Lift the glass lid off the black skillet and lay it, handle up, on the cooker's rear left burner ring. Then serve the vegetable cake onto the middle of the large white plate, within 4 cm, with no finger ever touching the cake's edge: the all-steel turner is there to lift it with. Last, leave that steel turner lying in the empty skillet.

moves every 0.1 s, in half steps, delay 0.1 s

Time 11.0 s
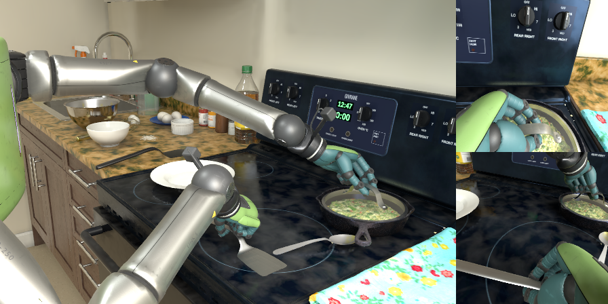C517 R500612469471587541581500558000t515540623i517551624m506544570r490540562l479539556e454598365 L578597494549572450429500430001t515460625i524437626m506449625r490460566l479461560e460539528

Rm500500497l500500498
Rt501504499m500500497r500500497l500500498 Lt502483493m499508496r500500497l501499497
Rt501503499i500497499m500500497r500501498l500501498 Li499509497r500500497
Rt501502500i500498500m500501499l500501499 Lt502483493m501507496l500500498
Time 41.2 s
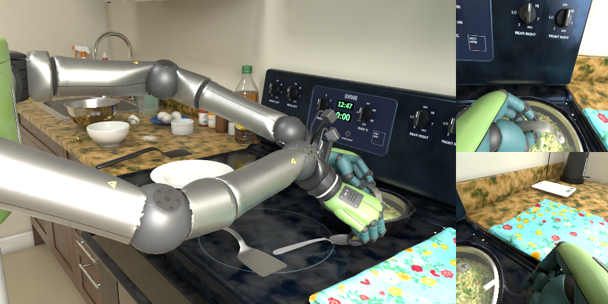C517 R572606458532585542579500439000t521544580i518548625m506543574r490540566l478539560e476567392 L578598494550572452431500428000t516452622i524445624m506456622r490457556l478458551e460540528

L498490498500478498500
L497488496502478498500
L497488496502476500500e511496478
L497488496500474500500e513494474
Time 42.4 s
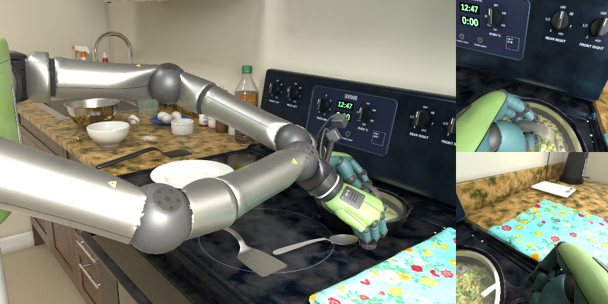C517 R573606458532585542579500439000t521544580i517552626m506543574r490540566l477539560e476567392 L578598494565572476464501407000t516453622i524447623m506455622r490456557l478458551e464541519

Ri501491497 L502478500e504492487
Le504494487
L502480500
Ri501491497
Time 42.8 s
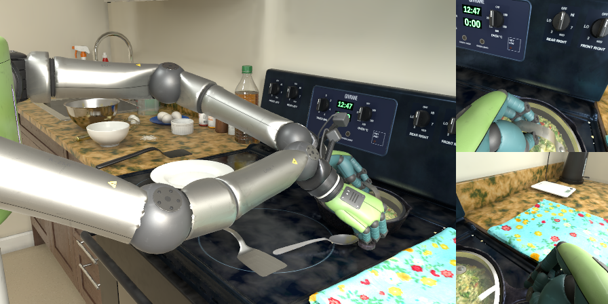C517 R573606458532585542579500439000t521544580i517550625m506543574r490540566l478539560e476567392 L578597494564573476464501407000t516453622i524448623m506455622r490456557l478458551e464541518

Ri502490497 L502480500
Ri502490496l499500500 L502480500498494498500
Ri502489496 L502484500498498498500
L502488502496504499500
L502490502496512499500
Ri502489496 L502490502498520498500
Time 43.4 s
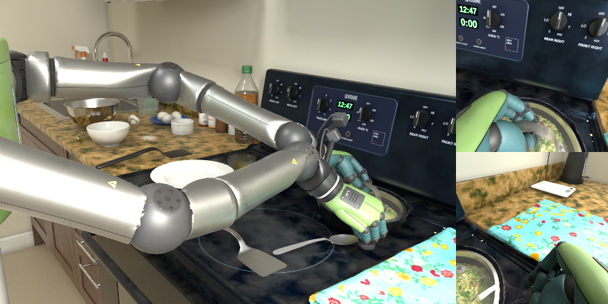C517 R572606458532585542579500439000t521544580i517549625m506543574r490540566l478539559e476567392 L578598494563573472459501409000t516453622i524447623m506455622r490456556l478458551e463541521

R496490503i501490496 L500492502498524500500
R499480504l500501501 L501492504498526500500e491494521
R499470506i501493497 L499492504500528500500e493492519
R496466515 L499490504500526500500e494492515
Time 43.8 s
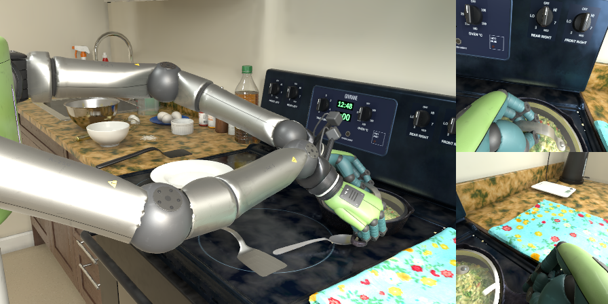C517 R572602459532585542579500439000t521544580i518542622m506543574r490540566l478539560e476566392 L578598494555572458439500421000t516453622i524446623m506456622r490457556l478458551e461541526

R493474525i499500500 L499490504500522502500e495494511
R488484534i499503501l500499499 L499488504500518500500e497494506
R488490530i499504502e501484522 L496488503500510500500e499494504
R493494521e504484514 Le500494502
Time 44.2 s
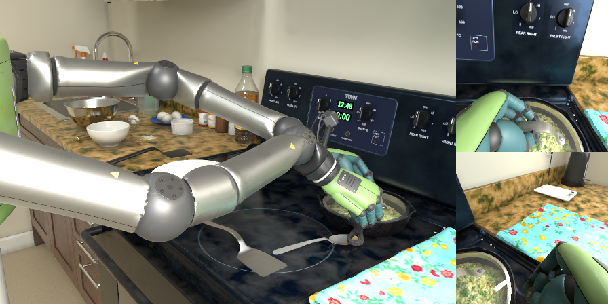C517 R571599465532585542579500439000t521544580i518545623m506543574r490540566l478539560e477563397 L578599494549572451429500429000t516453622i524446624m506457622r490457556l478458551e460541528

R495498511i500502501
Ri500503501
hold
hold
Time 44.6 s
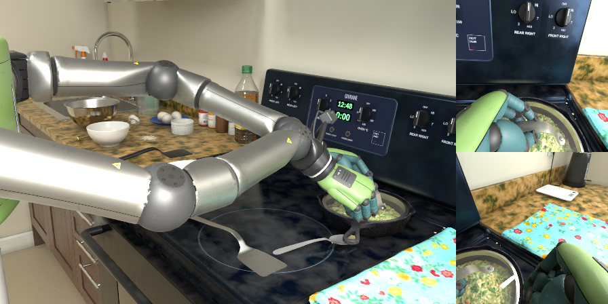C517 R570599467532585542579500439000t521544580i518547624m506543574r490540566l478538559e477562398 L578599494549572451429500429000t516453622i524446624m506457622r490457556l478458551e460541528

L498488502
hold
R494504501
R488510502e501500494
R486516502e503500492
R488518504e501502494
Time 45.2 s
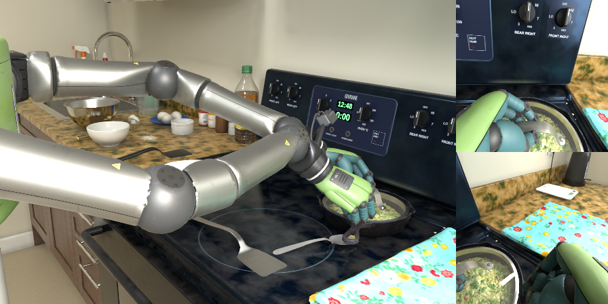C517 R569601467532585542579500439000t521544580i518547624m506543574r490540566l478538559e477562397 L578598494549572451429500429000t516453622i524446624m506457622r490457556l478458551e460541528

R492516503e500504498
R496512501 L496486501
R498510498 L496484499502500500500
R495510497i499502501 L495482497504500499500
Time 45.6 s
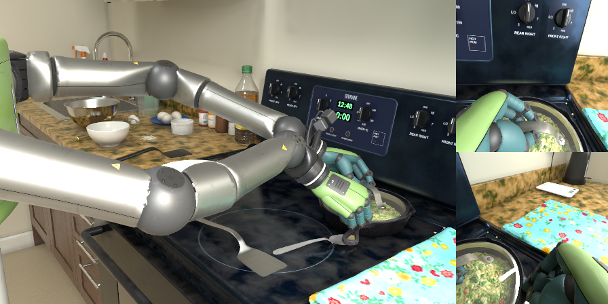C517 R568603467533585542579500439000t521544580i518546624m506543574r490540566l478538559e477563396 L578598494549572451429500429000t516453622i524446624m506457622r490457556l478458551e460540528

R495512495 L495478493504500499500
R495516493i499503501 L495476491506500499500
R495516493 L492474489506500499500
R495518493i499504501 L492474487506500499500
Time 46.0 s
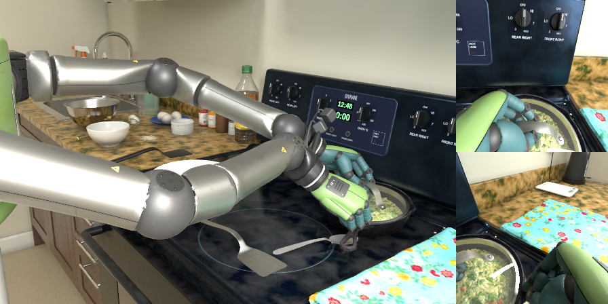C517 R568604466533584543579500439000t521544580i518545624m506543574r490540566l478538559e477564395 L577596492549574454429503430000t516453622i524446624m506457622r490457556l478458551e460539528

R495520491i499505502 L492472487506498499500
R495522491 L494472487506498499500e503480494
R495522493 L494472489504500499500e503482494
R493524495i498506502 L495474491504500499500e501486496
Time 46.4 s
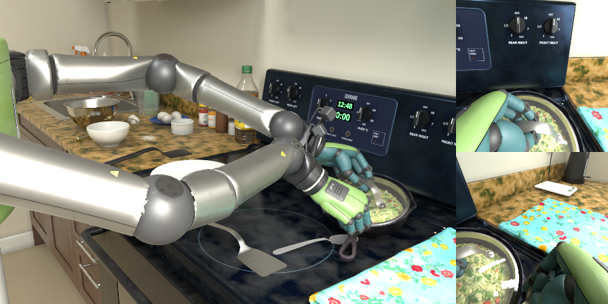C517 R567605465533584543579500439000t521544580i518545623m506543574r490540566l478538559e477565393 L576593489549577459429507430000t516453622i524446624m506457622r490457556l478458551e461536528

R496526499i498507502 L497474494e502488498
R496530499i498508502 L500472498e500488500
R496534501 L500468500e500486500
R496538501i498510503 L500466500e500484502
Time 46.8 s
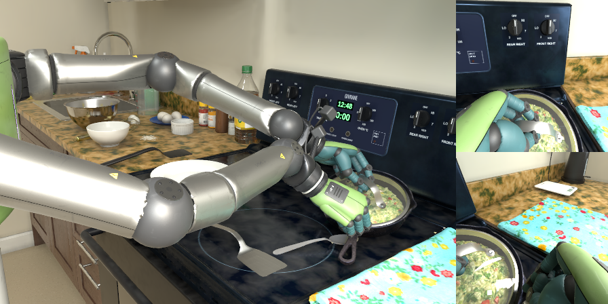C517 R567605464533584543579500439000t521544580i518543623m506543574r490540566l478538559e477566393 L575593489548578460429508430000t516453622i524445624m506457622r490457556l478458551e461535527

R496542501i497511503 L500462500e500484502
R494546501i497512504 L502460500e498484502
R494548501i497513504 L502458500e500482502
R494552503t500501500i497514504 L502456500e498482502
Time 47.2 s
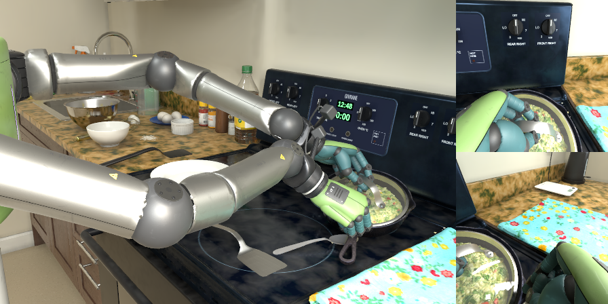C517 R568606464534584543579499439000t521544580i519540622m506543574r490540566l478538559e477566393 L575593489548578459429507430000t516453622i524445624m506457622r490457556l478458551e461535527

R493552505i497513504 L502454500e498480502
R491554505 L504452497e500480502
R490556503497500505500i497516505 L504452497e500480500
R490558503i496517505 L504452497e500480502
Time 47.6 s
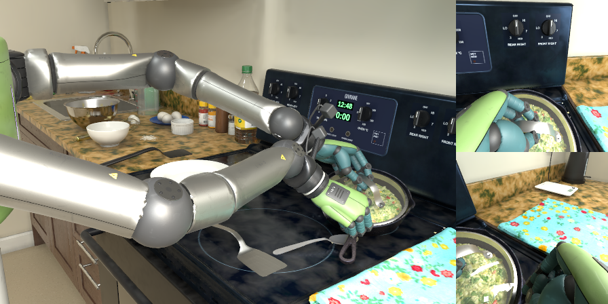C517 R568605465534583544579499439000t521543581i518540622m506543574r490540566l478538559e477566393 L575592489548578459429507430000t516454622i524445624m506457622r490457556l478458551e461535528

Ri496518505 Le500480502
R492560503
Ri496519506
Ri496521506
Ri495522506
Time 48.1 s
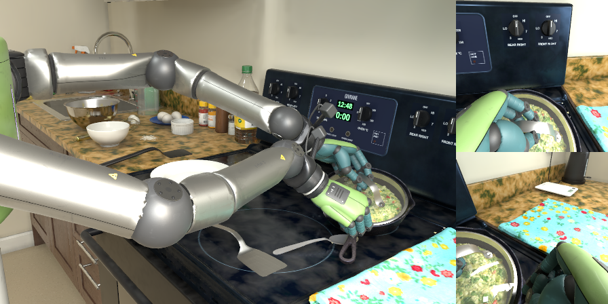C517 R568606464534583543579499439000t521544580i519539621m506543574r490540566l478538559e477566393 L575592489548578459429507430000t516454622i524444624m506457622r490457556l478458551e461535528

Ri495525507 L506452497
Ri495526507
Ri494527507
Ri494528507
Ri494528507
